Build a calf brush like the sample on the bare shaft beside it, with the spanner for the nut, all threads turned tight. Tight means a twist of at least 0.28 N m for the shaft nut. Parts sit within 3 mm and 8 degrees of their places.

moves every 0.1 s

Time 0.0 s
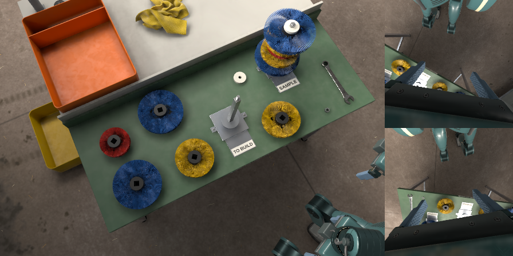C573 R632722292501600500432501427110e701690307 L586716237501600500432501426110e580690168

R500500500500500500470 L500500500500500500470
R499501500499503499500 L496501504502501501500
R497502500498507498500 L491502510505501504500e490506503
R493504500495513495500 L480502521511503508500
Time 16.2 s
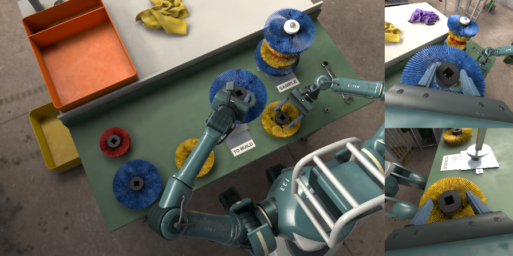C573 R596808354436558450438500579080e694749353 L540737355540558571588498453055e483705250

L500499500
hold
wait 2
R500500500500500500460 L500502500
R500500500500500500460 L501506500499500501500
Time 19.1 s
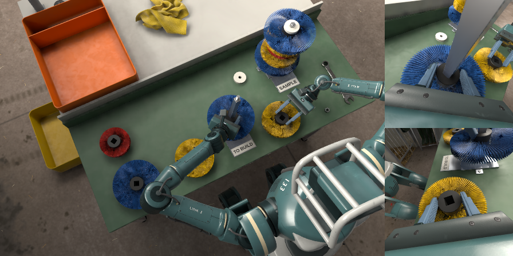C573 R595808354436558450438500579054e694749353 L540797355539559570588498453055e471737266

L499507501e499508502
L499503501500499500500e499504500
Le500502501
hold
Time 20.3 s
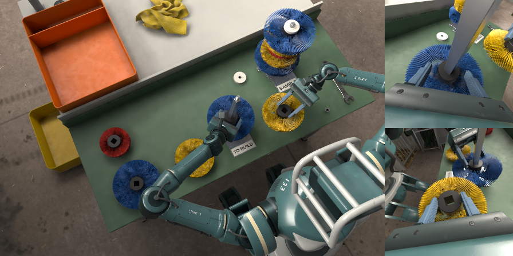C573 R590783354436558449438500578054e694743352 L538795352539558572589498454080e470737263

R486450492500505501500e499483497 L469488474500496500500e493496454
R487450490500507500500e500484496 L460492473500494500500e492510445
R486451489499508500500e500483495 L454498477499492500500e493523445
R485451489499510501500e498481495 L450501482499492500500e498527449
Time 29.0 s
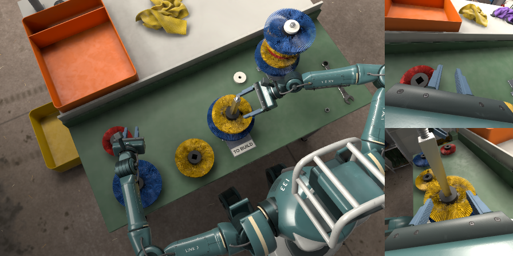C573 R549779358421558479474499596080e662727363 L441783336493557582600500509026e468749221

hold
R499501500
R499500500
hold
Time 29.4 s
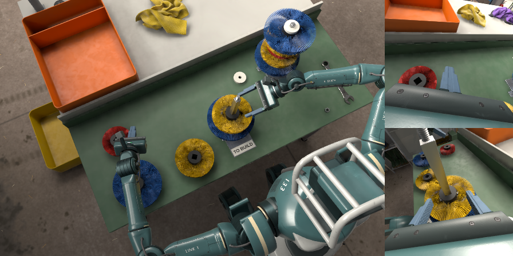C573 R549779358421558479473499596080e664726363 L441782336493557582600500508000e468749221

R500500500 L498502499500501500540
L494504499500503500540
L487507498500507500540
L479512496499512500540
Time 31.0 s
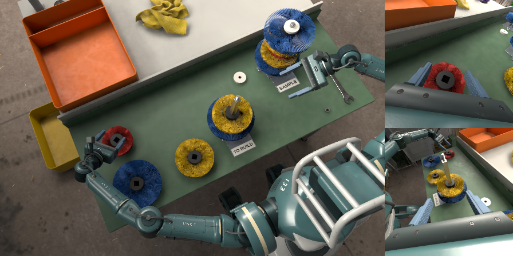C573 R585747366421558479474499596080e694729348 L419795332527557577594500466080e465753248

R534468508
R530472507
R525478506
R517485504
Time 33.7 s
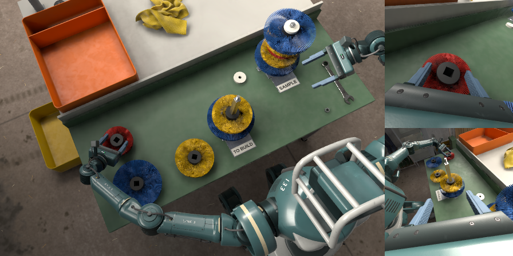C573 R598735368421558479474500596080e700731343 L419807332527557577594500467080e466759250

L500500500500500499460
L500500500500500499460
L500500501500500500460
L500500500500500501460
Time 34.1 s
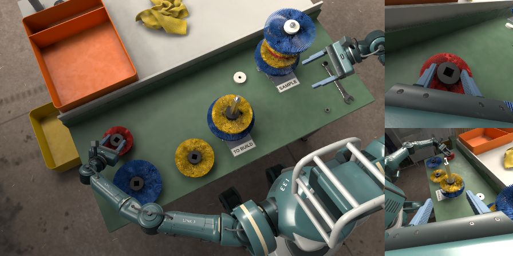C573 R598735368421558479474500596080e700731343 L419807332527557577594500467056e466759251

L500500500500500500460
L500500500500500500490
L500500500500500500490
L500500500500500500490
hold
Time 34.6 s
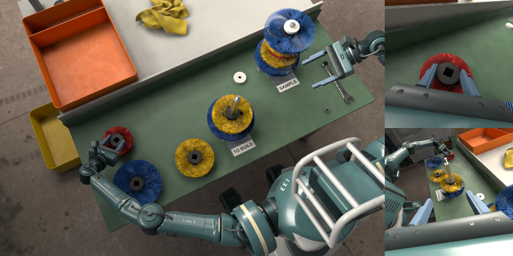C573 R598735368421558479474500596080e700731343 L419807332527557577594500467054e466759251

hold
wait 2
L502492500
L505483501
L516471504500502500500
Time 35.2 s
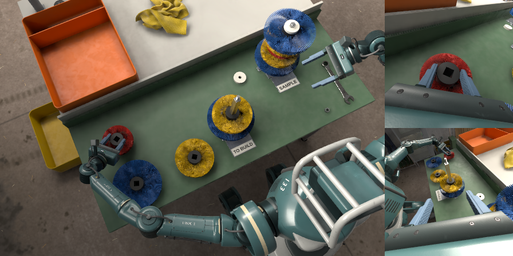C573 R598735368421558479474500596080e700731343 L421803332528558577594500466054e465757248

Re500500500 L528464506500504500500e499477475
L537462507500505500500
L543463508500506500500
L545466509500506500500
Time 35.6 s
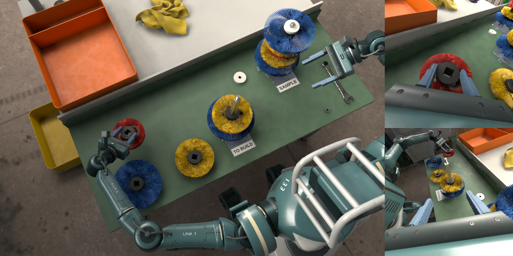C573 R598735368421558479474500596080e700731343 L437787335533558575591500459054e465749237

L546466510501506500500
L546467509501506500500
L546467509500506500500
L546467509500506499500
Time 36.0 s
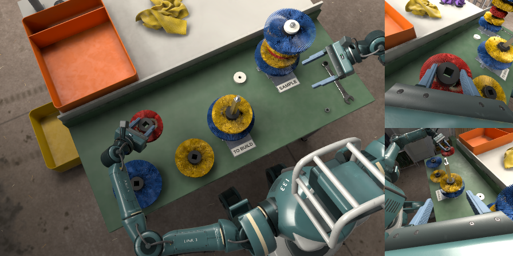C573 R598735368421558479474500596080e700731343 L457773339539558572588500452054e466745232

L545467510500506499500e501489502
L545466510500506500500e501487505
L546465509500506500500e501486507
L546466509500506500500e501487509
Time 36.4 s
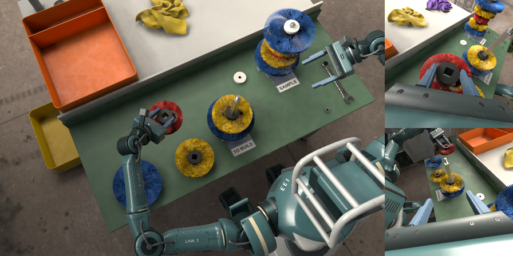C573 R598735368421558479474500596080e700731343 L477758343546558568583500444054e467740233

L545467509500506500500e502484511
R500500500 L545468509500506500500
L546467510501506500500
L547469510501506499500
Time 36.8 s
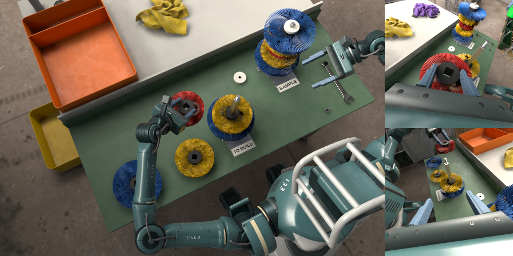C573 R598735368421558479474500596080e700731343 L497745347551558564578500437054e468733239

L548470510500506499500
L549473510500507500500e507478520
L550475510500507500500e509477521
L552478510500506500500e511478523
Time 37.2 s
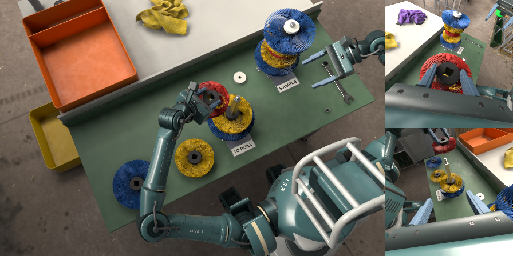C573 R598735368421558479474500596080e700731343 L518733350558558558571500430054e471724248

L552482511501506500500e511481523
L548488510501506500500e511484523
L541494508500506499500e510488521
L528501505
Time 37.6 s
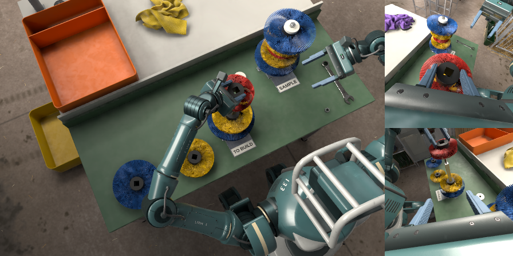C573 R598735368421558479474500596080e700731343 L538729354563557553565500424054e476717257

L516505503500502500500
hold
L501501500
hold
hold
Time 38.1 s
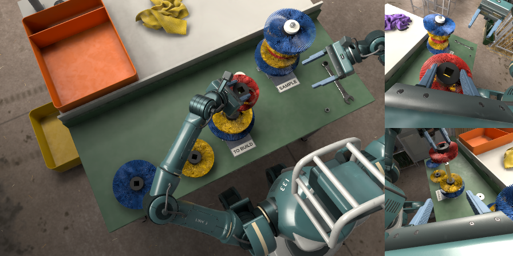C573 R598735368421558479474500596080e700731343 L540731354563558552564500423054e477717260

L499506500500500499500
L499512500
L499519500499500499500
L500521500499500499500
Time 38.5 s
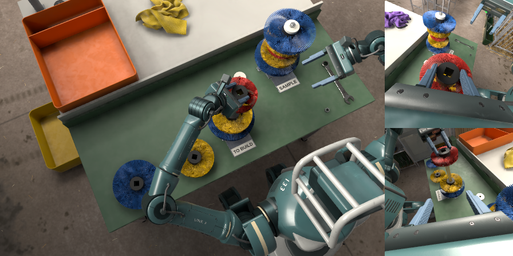C573 R598735368421558479474500596080e700731343 L540737355564557552564498423054e475719259

L500518500
L500513500
L500509499
L499508499
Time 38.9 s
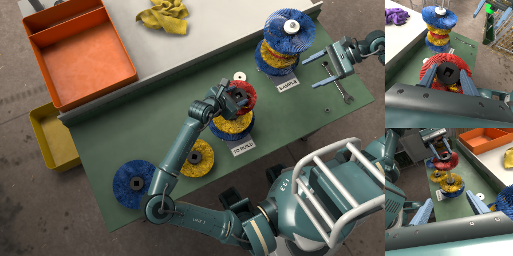C573 R598735368421558479474500596080e700731343 L540742355564557552564498423054e474722259

L499504500
hold
hold
L499506500
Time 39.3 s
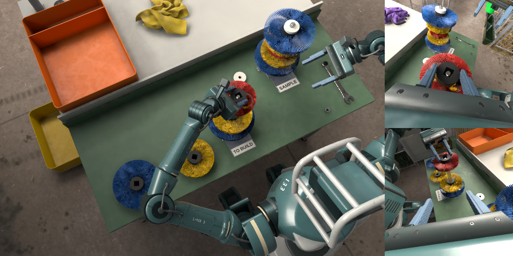C573 R598735368421558479474500596080e700731343 L540743355564557552564498423054e474722259

L499515500
L499527499
L499537499e495511499
L499544500500500500500e495513501
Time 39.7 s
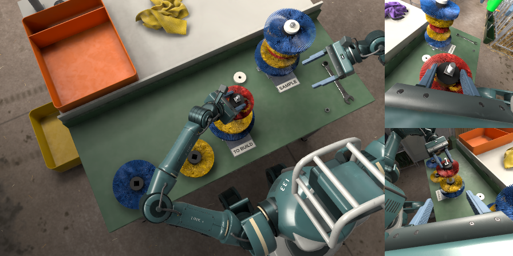C573 R598735368421558479474500596080e700731343 L540756355564557552564498423054e472726259

R500500500 L499545500e495515503
L499540499e496515503
L499533499e497512503
L499523499e499507503
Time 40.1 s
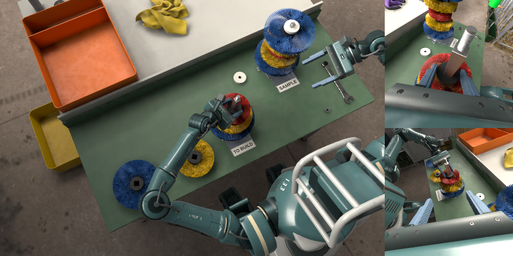C573 R598735369421558479474500596080e700731343 L540772355564557552564498423054e470732261

L499513499
L499508499
L499504500
hold
L499505500
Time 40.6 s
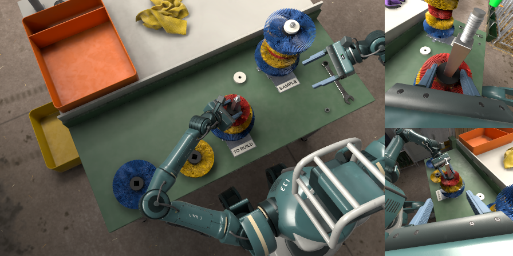C573 R598735368421558479474499596080e700731343 L540774355564557553564499423054e470733261

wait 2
L499503500499500500526
L499501500500500500500
L500500500
L500499499
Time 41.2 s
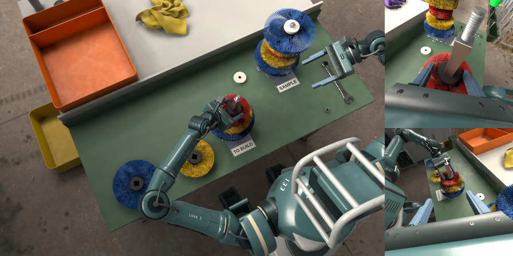C573 R598735368421558479474500596080e700731343 L540774355563556553564499423076e470733261

L496496496
L489492490500501500500
L479493479500504500500
L469497469500507500500
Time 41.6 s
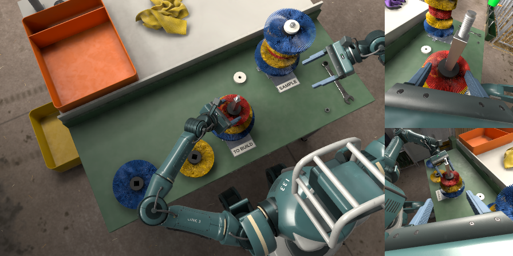C573 R598735368421558479474500596080e700731343 L535772350565557551563499422080e468735255

L465507463500510500500
L465516462500511500500
L467524462500512500500
L469527462500512500500
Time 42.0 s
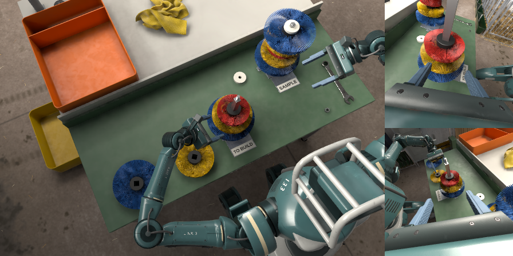C573 R598735368421558479474500596080e700731343 L520778335571557541550500413080e465745239

L469530462500511500500e502511474
L470530464499511500500e502509478
L473527467499510500500e502509484
L476524471499509500500
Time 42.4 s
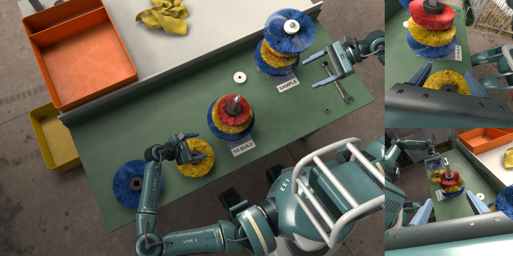C573 R598735368421558479474500596080e700731343 L507790319577557530536500407080e466750229

L483516480500506500500
L490510488500504501500
L496505494
hold
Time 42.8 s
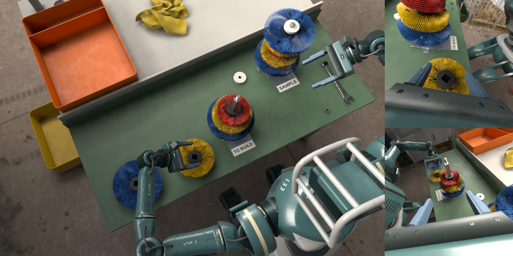C573 R598735368421558479474500596080e700731343 L502795313578557525530500405080e467751227

L500500500
hold
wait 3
L500508500
L501516501
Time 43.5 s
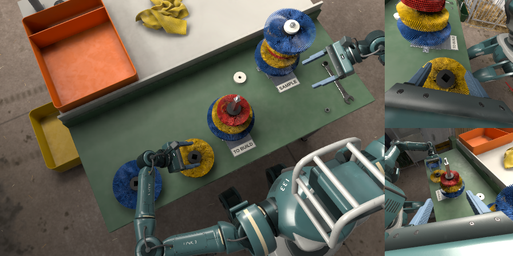C573 R598735368421558479474500596080e700731343 L502796313578557525530500405080e466752227

L502523501499501499500
L502525501
L501521500
L500512500
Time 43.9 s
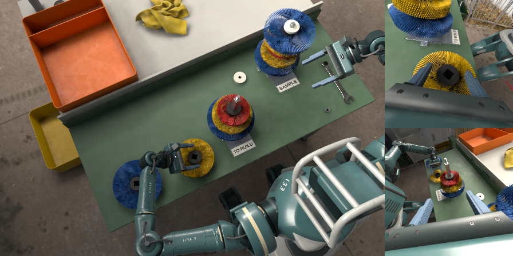C573 R598735368421558479474500596080e700731343 L502806314579557523529499404080e466753230

L500505500
L500502500
hold
hold
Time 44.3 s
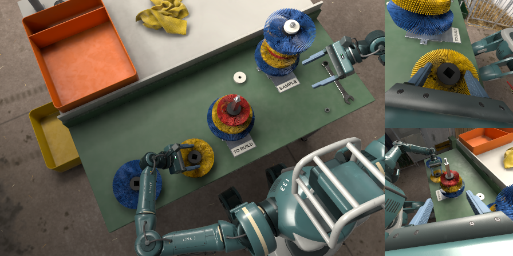C573 R598735368421558479474500596080e700731343 L502807314579557524529499404080e466754230

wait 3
L500500500500500500460
L500500500500500500460
L500500500500500500460
L500500500500500500460
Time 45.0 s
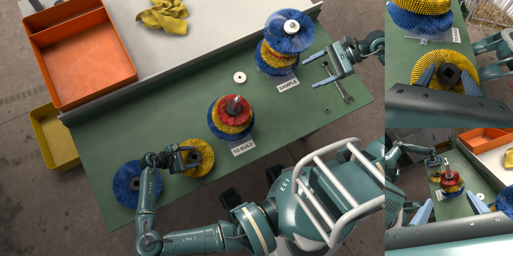C573 R598735368421558479474500596080e700731343 L502807314579557524529499404058e466754230

L500500500500500500460
L500500500500500500460
L500500500500500500490
L500500500500500500490
L500500500500500500490
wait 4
L501492500
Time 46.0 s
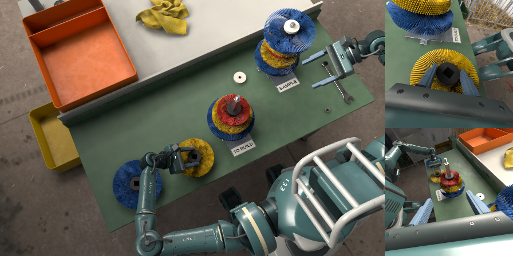C573 R598735368421558479474500596080e700731343 L502807314579557523529499404055e466754230

L502483500
L508470501
L514460503
L515453510501498500500
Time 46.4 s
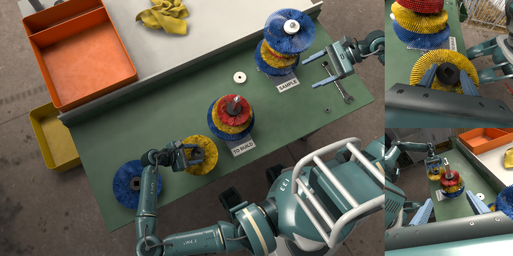C573 R598735368421558479474500596080e700731343 L507793314579557524529499404055e466752228

L512453519501494500500e500488505
L506455527500490500500e499485510
L500456531500488500500
L496456534500486500500
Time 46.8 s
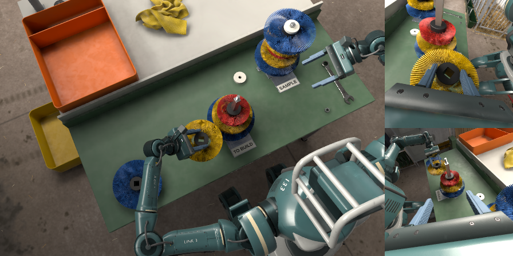C573 R598735368421558479474500596080e700731343 L509774326574557535543500410055e466746231

L495457536501486500500
L495458536501485500500
L495458536500484500500
L497458534500484500500e503478519
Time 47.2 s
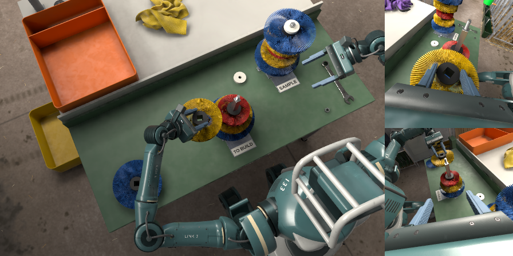C573 R598735368421558479474500596080e700731343 L507756341564557551562499422055e466740239

L501457534501484500500e505475519
L507457533501485500500e508471520
L513459530500485500500e510471520
L523461524500487500500
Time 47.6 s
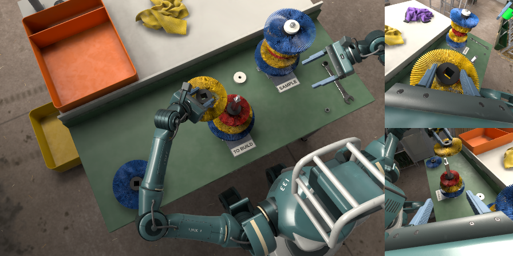C573 R598735369421558479474500596080e700731343 L511738355552557563578499437055e470728248

L533466518501489500500
L543476510501492500500
L547486502500496500500
L545494496500499500500e512479504
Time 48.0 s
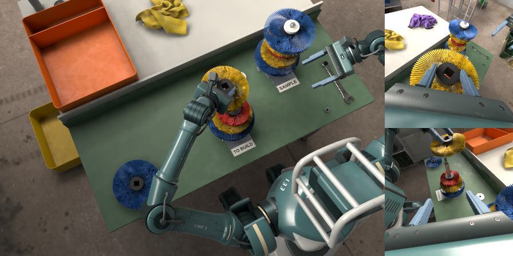C573 R598735368421558479474500596080e700731343 L530729358546557568583500445055e475717253

L539500493500501500500
L527504493
L516505495500501500500
L506503498
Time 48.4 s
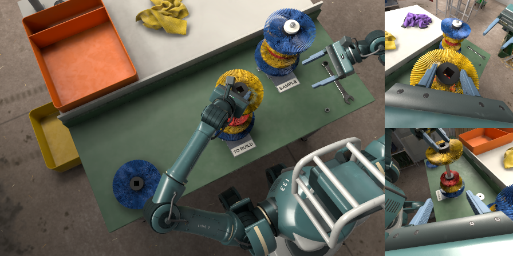C573 R598735368421558479474500596080e700731343 L540731355546557567582500443055e478712254

hold
hold
L500505499500501499500
L500511499499501498500
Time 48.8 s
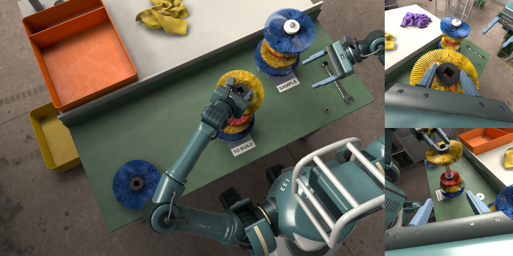C573 R598735368421558479474500596080e700731343 L540732355547557567582499443055e478712254

L500517499499501498500
L500520500499500498500
L500518500500500499500
L500512500
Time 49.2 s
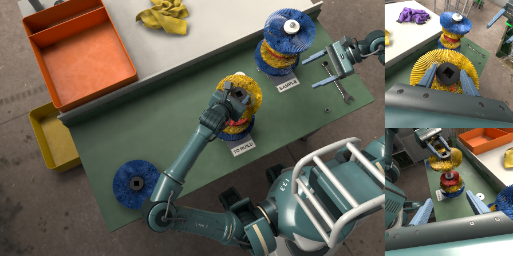C573 R598735368421558479474500596080e700731343 L540740355549557566582497442055e476716254

L500508499
L499506499
L499504500
hold
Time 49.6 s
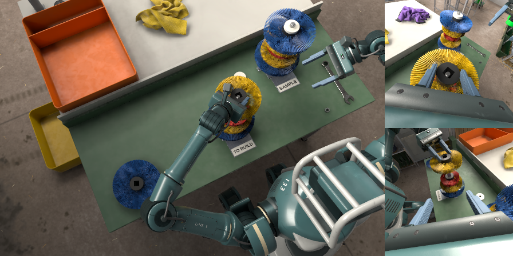C573 R598735368421558479474500596080e700731343 L540742355549557566582497442055e475717254

hold
hold
L500505499
L500513500
L500526500
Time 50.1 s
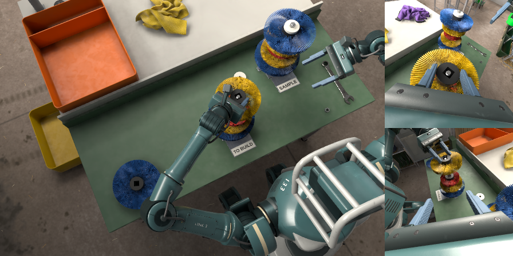C573 R598735368421558479474500596080e700731343 L540745355549557566582497443055e475717255

L500534499e497506502
L500534499e498505502
L499529499e499504503
L499521500
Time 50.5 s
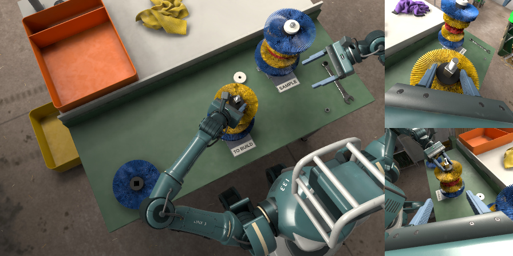C573 R598735368421558479474500596080e700731343 L540759355549556566582497443055e474720256

L499512500
L499507499
L499504499
L499503499
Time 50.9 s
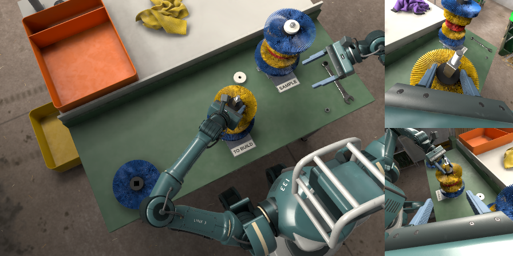C573 R598735368421558479474500596080e700731343 L540762355549556567582497443055e474720256

hold
hold
L500502500499500500525
L500500500500500500500
hold
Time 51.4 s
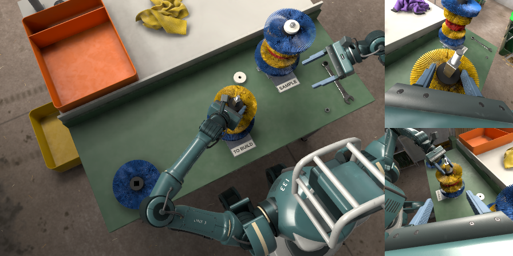C573 R598735368421558479474500596080e700731343 L540762355549556567582498443065e474720256

L500498499
L496495495
L490492489
L478491479500498500500
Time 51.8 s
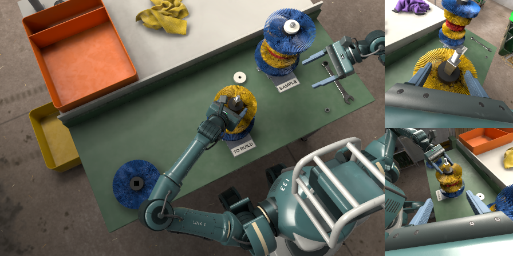C573 R598735369421558479474500596080e700731343 L538760353549556567582497443080e473721253

L467493470500496500500
L459499466500494500500
L456505466500493500500
L454511466499493501500
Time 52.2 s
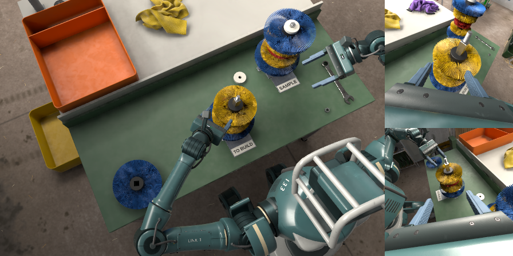C573 R598735368421558479474500596080e700731343 L522760340543556571586498450080e468733232

L454515467499493501500
L454518468500492501500
L454519469500492501500
L455520470499493501500
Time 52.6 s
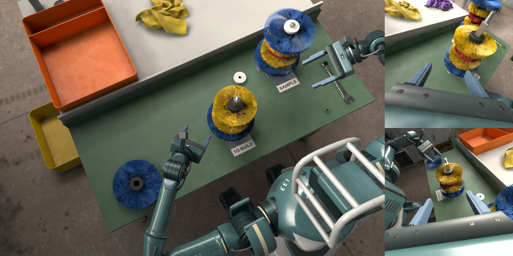C573 R598735368421558479474500596080e700731343 L502767326534556576591499460080e471751213

L456521470499493500500e518539468
L455522469499492500500e520540471
L456521470500493501500e521534475
L455522470499493501500e520528479
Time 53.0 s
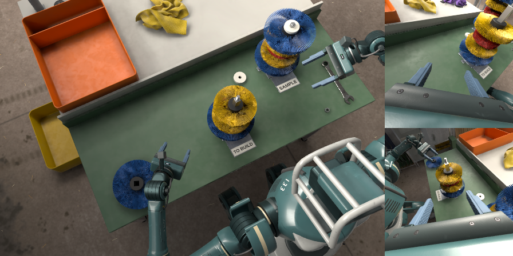C573 R598735368421558479474500596080e700731343 L483776313526556579595499470080e479768200

L456521471499493501500e519523483
L456521470500492500500e518520487
L456521470500492500500e516516489
L456522470499493501500e513513491
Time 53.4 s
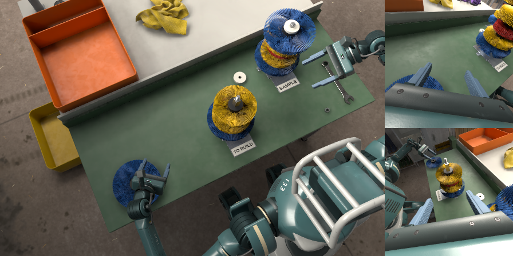C573 R598735368421558479474500596080e700731343 L463785301517557581598499480080e487777193

L457521471499493501500e510510494
L460519473500493500500e508507496
L465516476500494500500e505505498
L475511483500496500500
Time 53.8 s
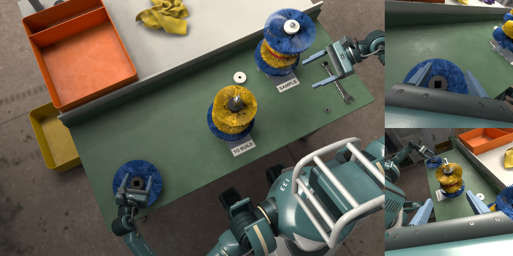C573 R598734368421558479474499596080e700731343 L446793289509557582599500490080e490780191

L485507490499497500500
L493503496
hold
L500500500
hold
